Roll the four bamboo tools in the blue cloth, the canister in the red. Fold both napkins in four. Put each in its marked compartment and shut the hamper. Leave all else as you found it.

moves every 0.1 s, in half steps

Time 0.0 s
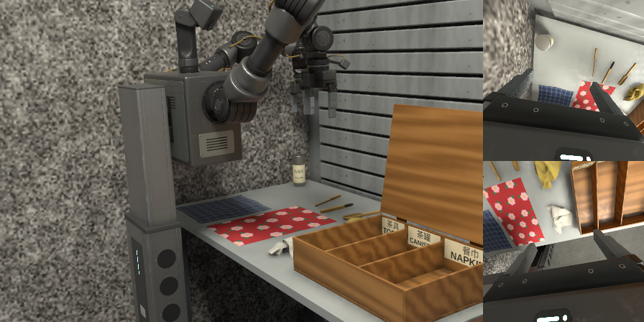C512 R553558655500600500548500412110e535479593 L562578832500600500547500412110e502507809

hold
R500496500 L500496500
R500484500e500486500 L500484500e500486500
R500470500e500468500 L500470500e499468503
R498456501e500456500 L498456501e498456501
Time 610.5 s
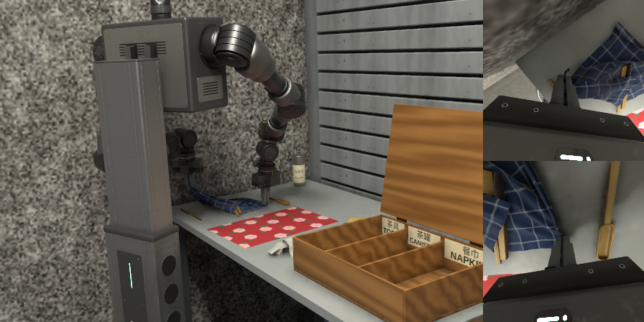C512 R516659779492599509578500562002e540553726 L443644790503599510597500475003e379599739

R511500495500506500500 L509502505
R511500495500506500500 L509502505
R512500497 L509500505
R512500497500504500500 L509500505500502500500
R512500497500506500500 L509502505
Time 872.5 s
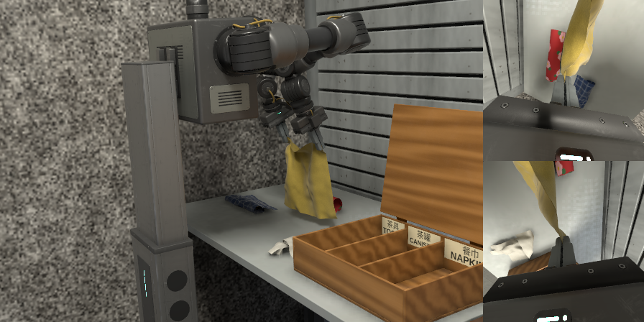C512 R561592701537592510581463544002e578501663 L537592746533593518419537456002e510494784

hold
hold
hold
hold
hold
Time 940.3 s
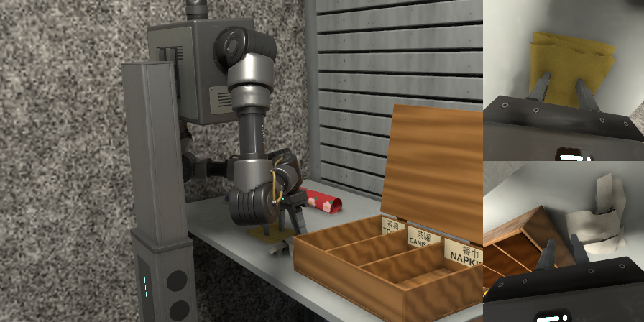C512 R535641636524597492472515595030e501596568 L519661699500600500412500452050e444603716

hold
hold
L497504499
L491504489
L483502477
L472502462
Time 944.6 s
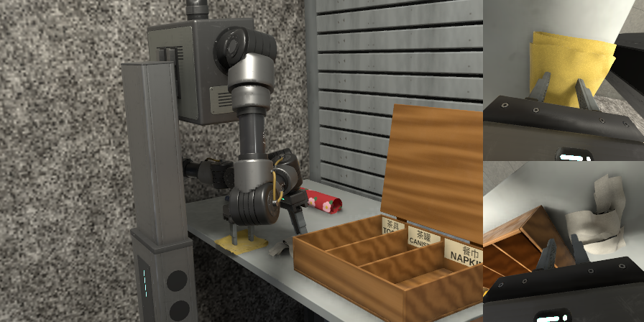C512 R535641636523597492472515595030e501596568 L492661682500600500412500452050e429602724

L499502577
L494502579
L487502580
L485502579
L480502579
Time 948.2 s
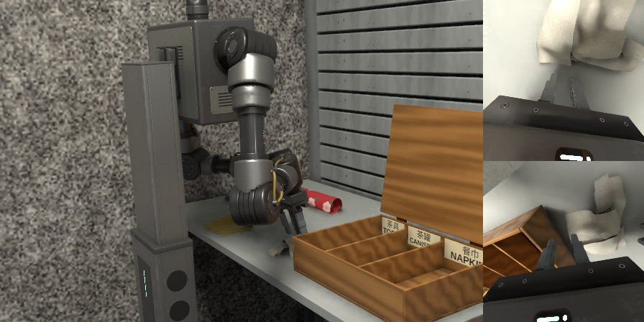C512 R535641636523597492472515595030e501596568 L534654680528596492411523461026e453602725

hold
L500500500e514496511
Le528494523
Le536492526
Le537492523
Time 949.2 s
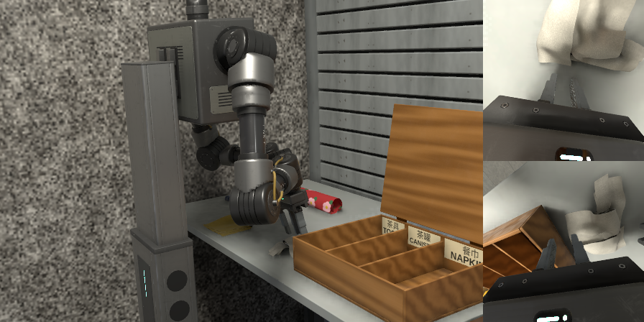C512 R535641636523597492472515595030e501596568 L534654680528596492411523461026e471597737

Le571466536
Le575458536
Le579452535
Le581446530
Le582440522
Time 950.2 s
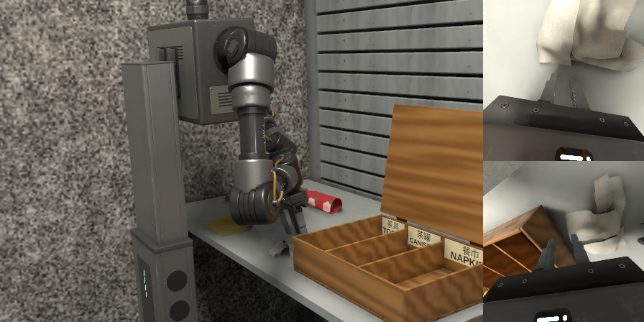C512 R535641636523597492472515595030e501596568 L534654680528596492411523461026e511568747

Le533464490
L498500501
hold
hold
hold
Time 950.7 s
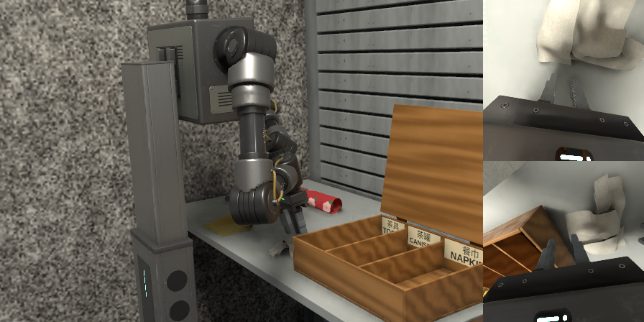C512 R535641636523597492472515595030e501596568 L534654680528596492411523461026e515563745

L502502495500502504500
L503506492502502510500
L505508491505502515500
L505510487504500520500
L506510484505500522500
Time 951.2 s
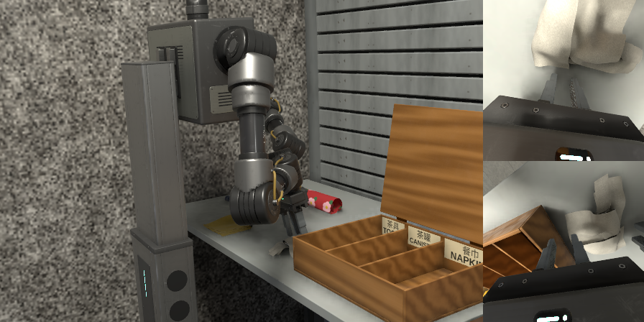C512 R535641636523597492472515595030e501596568 L535656677516599494408513462026e517563740

L507512486505502522500
L506514489504504518500
L504516489503504516500
L503516492502502510500
L506514493501500506500
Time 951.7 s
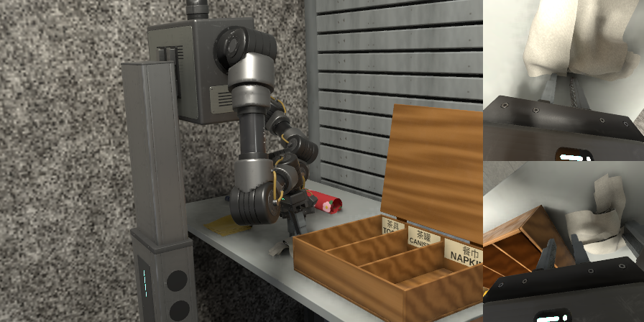C512 R535641636523597492472515595030e501596568 L536660675502600497406501465026e520563730

L503510497
hold
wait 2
L500500500
L500502500
L500504500
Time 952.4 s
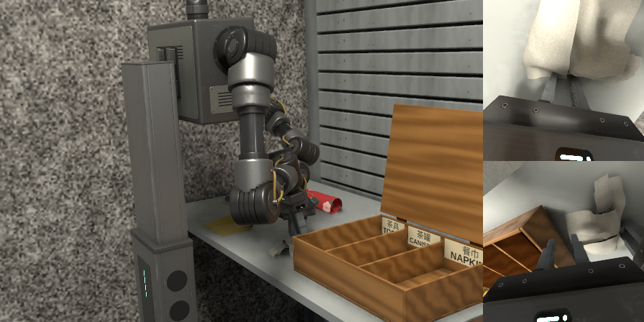C512 R535641636523597492472515595030e501596568 L536661674501600497406500465026e519563729

L500506500
hold
hold
L500504500
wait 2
L500502500501500502474
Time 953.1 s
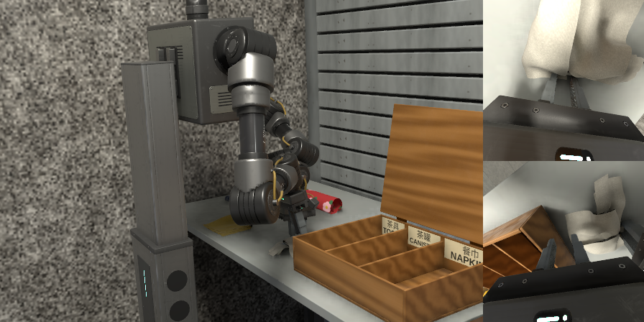C512 R535641636524597492472515595030e501596568 L536661674502600497406500465026e519564729

hold
L503502501
L504502500
L504502500
L503502501
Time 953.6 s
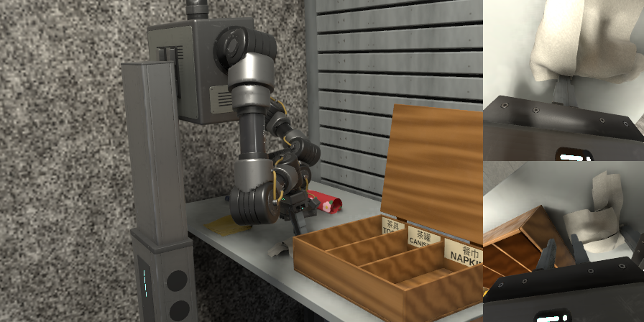C512 R535641636524597492472515595030e501596568 L537661674501600497406500465000e519563728

L505504502
hold
L505502502
L505502502
L505504502
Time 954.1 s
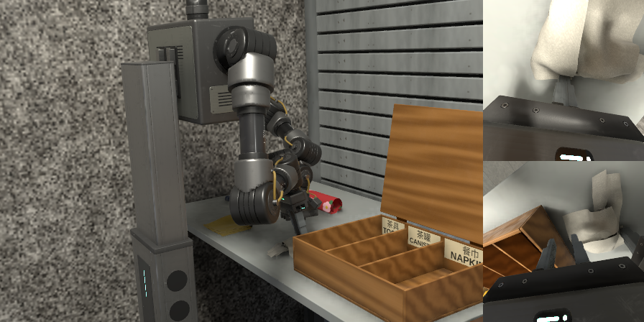C512 R535641636523597492472515595030e501596568 L538661675501600497406500465000e520563728

hold
L503502501
hold
hold
hold
L500504500503500501500
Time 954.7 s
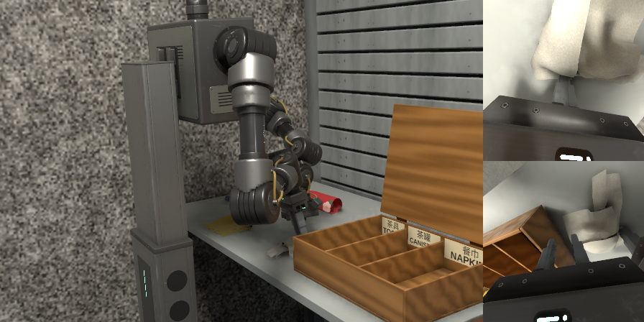C512 R535641636523597492472515595030e501596568 L539661675501600497406500465000e520563728

L500504500510500502500
L499502503513500505500
L498502505
L495504509
L492504517
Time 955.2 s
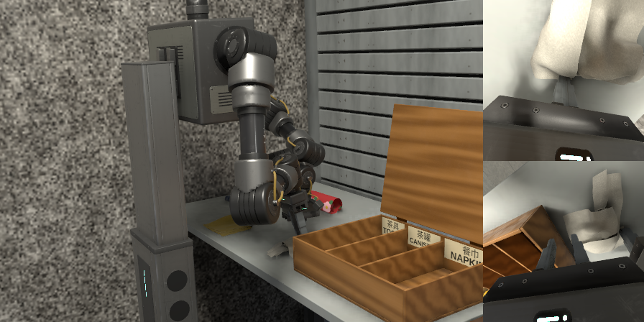C512 R535641636523597492472514595030e501596568 L539661675499600503406500465000e521563723

L490504522
L489502520
L490502517
L493502514
L494502511
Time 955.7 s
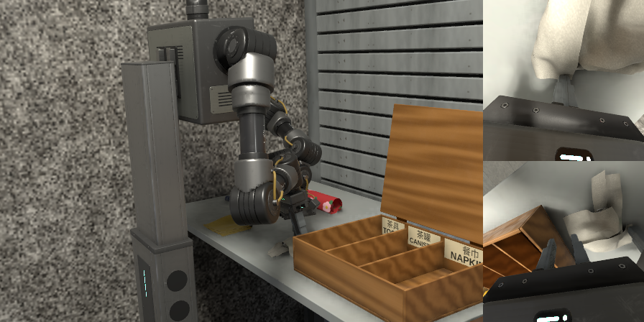C512 R535641636523597492472515595030e501596568 L536661680499600503406500465000e520563728

hold
hold
hold
hold
L499496503500496496528
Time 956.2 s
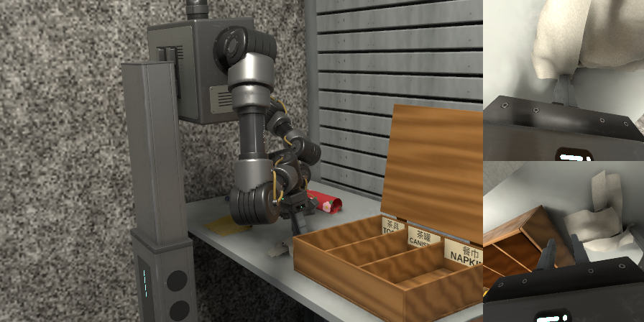C512 R535641636523597492472515595030e501596568 L536661680499600503407500464000e520563729

L499488503499494494500
L496484502
L496486500501498497500
L492488497
L490490493500500500500
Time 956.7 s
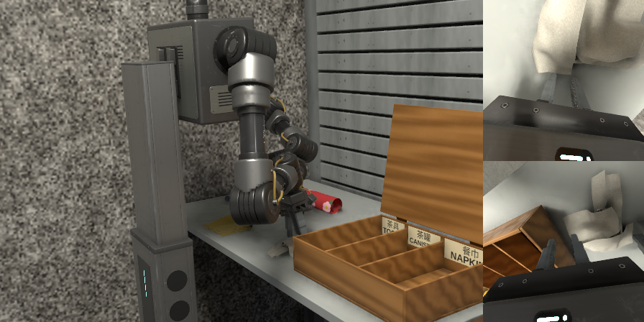C512 R535641636523597492472515595030e501596568 L534658680502600503408503462028e520563731

L495492489
L499496487
L501504487
L502510490
L502514495
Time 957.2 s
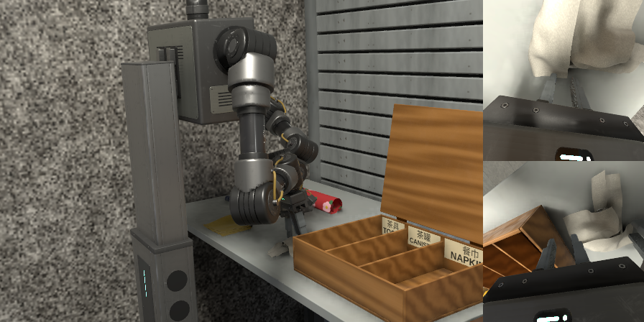C512 R535641636523597492472515595030e501596568 L534658678502600503408503462028e520563729

L499514498
L499510498
hold
hold
hold
L502504499
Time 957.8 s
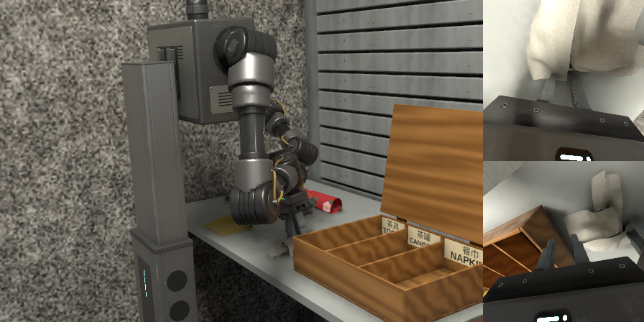C512 R535641636523597492472515595030e501596568 L534660677502600503408503462028e519564728

L501506497
L500504496
hold
hold
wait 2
L501504502
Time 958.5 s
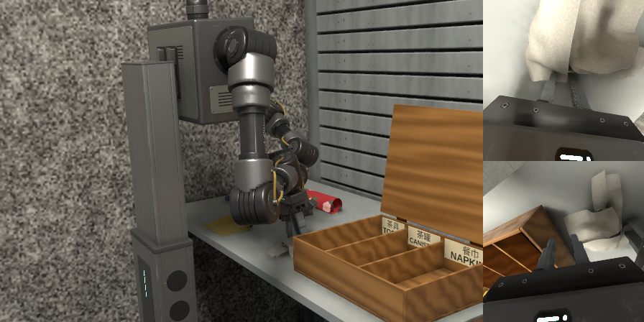C512 R535641636523597492472515595030e501596568 L535661676502600503408503462028e519564727

hold
L500506500
hold
hold
hold
L500504500501500502472
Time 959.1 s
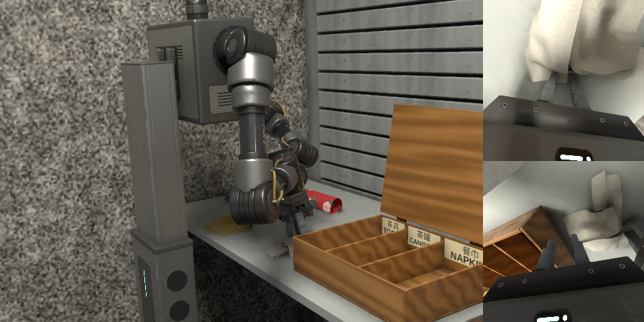C512 R535641636524597492472515595030e501596568 L535662677502600503408503462028e519565727

L501504502
L503504503
L503504503
L503506503
L504506505
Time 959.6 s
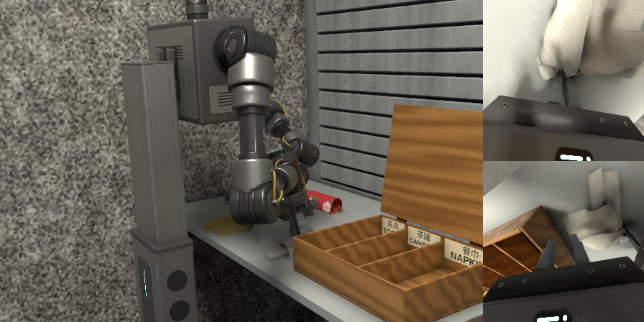C512 R535641636524597492472515595030e501596568 L536661677502600503408503462007e519564727

L506504504
L506506504
L506506504
L504504505
L504504505
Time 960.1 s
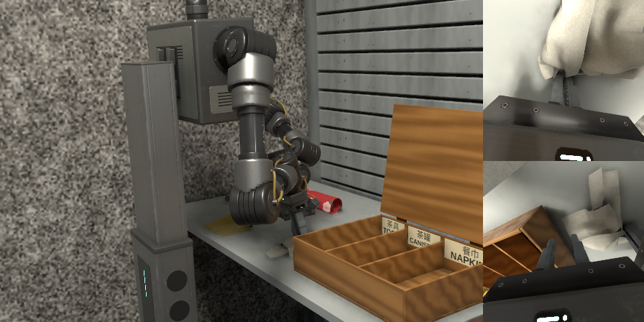C512 R535641636524597492472515595030e501596568 L537661677501600503408503462006e519564727

L505506506
L504506505
hold
hold
hold
L501498502
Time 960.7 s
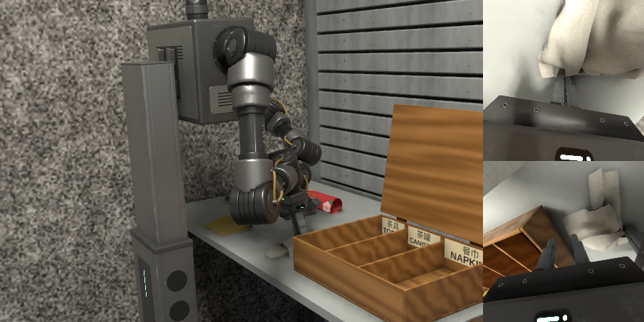C512 R535641636524597492472515595030e501596568 L537661678501600503408502462002e520563727

L501490502
L503480501498498496500
L503470503496498495500
L503468503495498494500
L506468504497498493500
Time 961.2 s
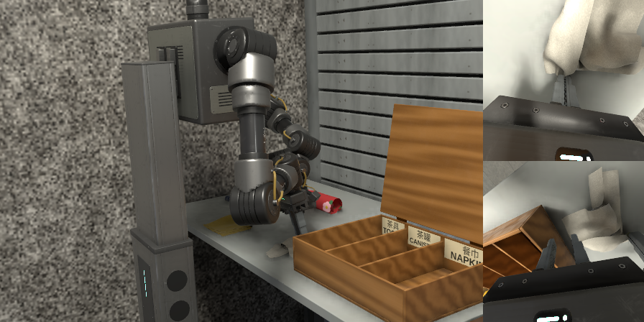C512 R535641636523597492472515595030e501596568 L538655678505600501408505461002e520561731

L506472499497498493500
L506476499495498494500
L505482502495498494500
L503486503
hold
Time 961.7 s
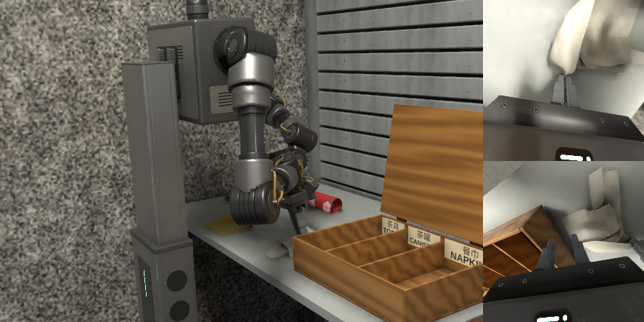C512 R535641636523597492472515595030e501596568 L540649678510599498409508459002e521559736

hold
hold
hold
hold
L503492501501500497500
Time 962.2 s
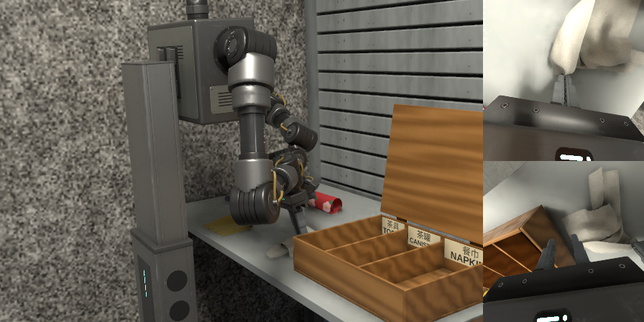C512 R535641636523597492472515595030e501596568 L540649678510599498409508459002e521559736

L507482501500502496500
L512472501501504493500
L514468502500504491500
L515464504500504491500
L516464506500504491500
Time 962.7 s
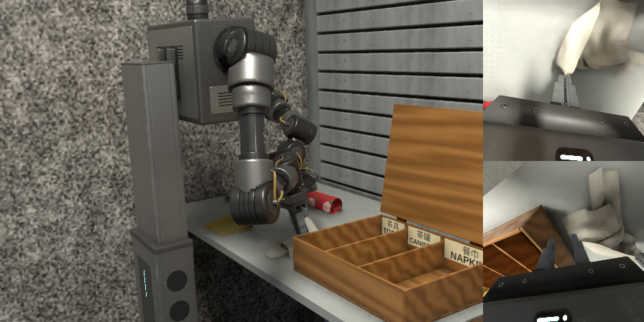C512 R535641636523597492472515595030e501596568 L542642679516599498409514462002e523556738

L517464508501504493500e515470509
L518464507499506494500e520460506
L516468506499506494500e521458508
L513474505500504496500e516464506
L511478504501502497500e511476504
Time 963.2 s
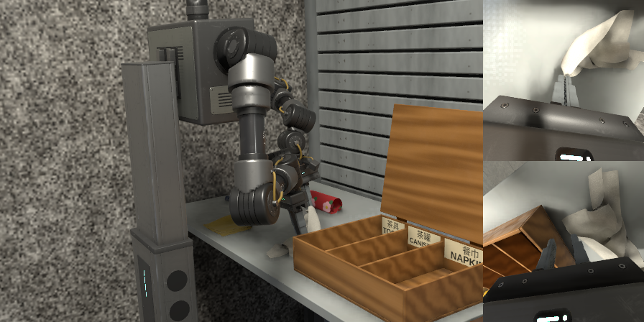C512 R535641636523597492472515595030e501596568 L546635681522598497408519465002e527547740

L508484503e505486506
L503492503499500498500e502494504
hold
hold
hold
hold
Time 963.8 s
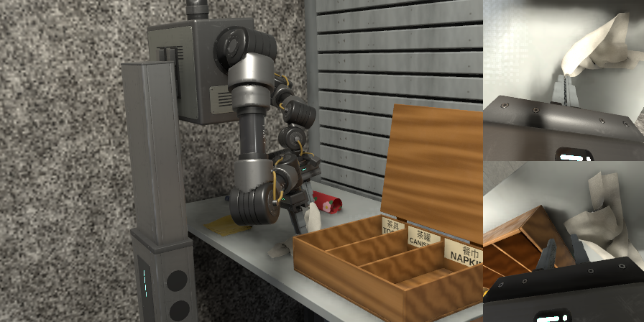C512 R535641636523597492472515595030e501596568 L548632681523597497408521466002e528545741

L493496514
L487490530
L482486539e498478536
L482488539e505464531
L481488537e501468532
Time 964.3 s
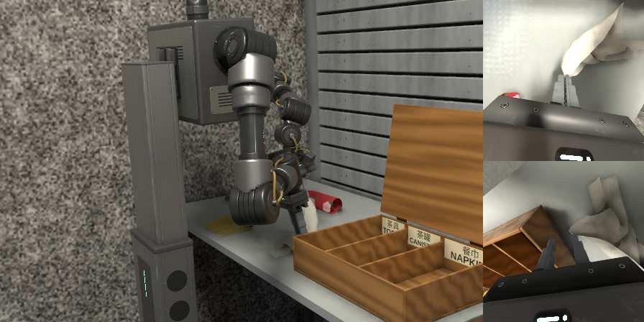C512 R535641636523597492472515595030e501596568 L545629688523597497408521466002e527541747

L484488533
L489492520
hold
hold
hold
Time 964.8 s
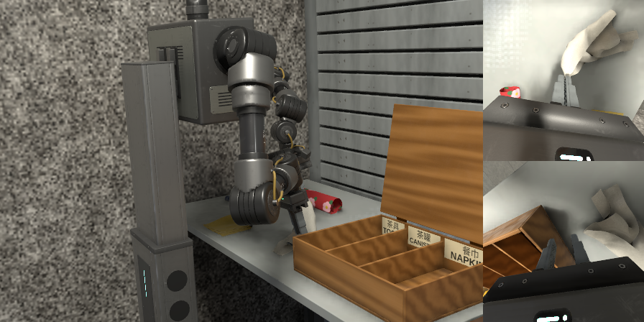C512 R535641636523597492472515595030e501596568 L542628693523597497408520466002e526538752

hold
hold
hold
hold
hold
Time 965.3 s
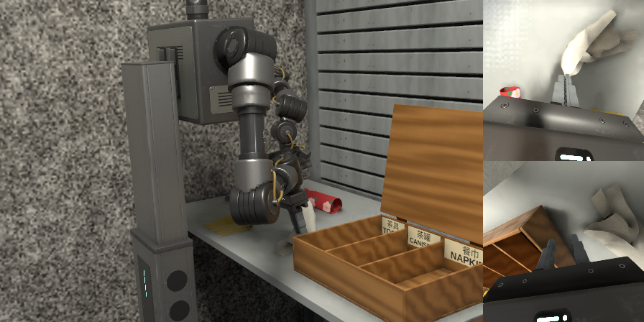C512 R535641636523597492472515595030e501596568 L542628693523597497408521466002e526538752

R498500501503506501489
R497500503508514503500
R496500506511520506500
R495502509513524505500
R493502510515528504500
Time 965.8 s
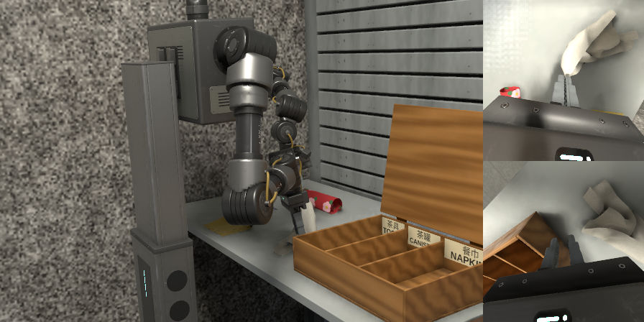C512 R535641637519598497486506599019e497596568 L542628692523597497408521466002e526538752

R495500509516528506500
R494500507516528506500
R494500507516526506500
R495500509516526506500
R495500509516528506500
